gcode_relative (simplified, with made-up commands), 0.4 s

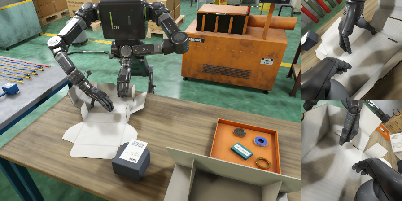R 520 -54 14, 3 5 -100, 13 99 5, 96, tips 15 -14 121, 21 106 124, 4 107 126, -12 106 122, -28 104 102. L 393 45 52, -8 1 -100, -98 16 8, 96, tips 15 12 123, 21 -106 124, 4 -106 125, -12 -107 122, -28 -104 103. Base. Camera 1490 363 778, -80 -11 -59, -11 99 -4

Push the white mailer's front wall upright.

T1 G91 G1 X0.0 Y0.0 Z0.0 A0.0 B0.0 C0.0 S90.5
T2 G91 G1 X31.6 Y-0.4 Z-7.2 A0.0 B0.0 C0.0 S95.4
